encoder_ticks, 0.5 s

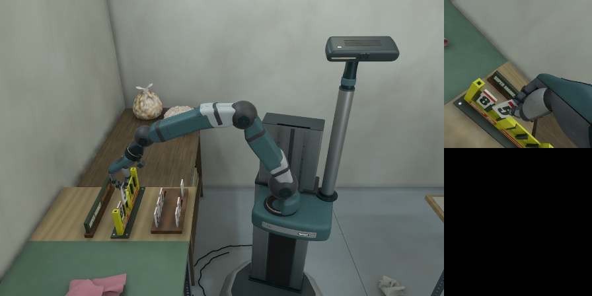R joints 72 22 87 35 -1, 269 -584 1014, -2 1 -100, 33 -94 -2, 1, tips 15 39 125, 20 55 125, 4 55 126. Torso joints 519. Base. Camera 1122 105 1803, -81 -27 -52, -31 95 -1
2863,2298,3036,2447,2034,1,15,39,125,20,55,125,4,55,126,519,0,0,2048

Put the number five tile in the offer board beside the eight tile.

2868,2317,3010,2449,2026,0,14,49,122,20,49,123,4,50,124,519,0,0,2048
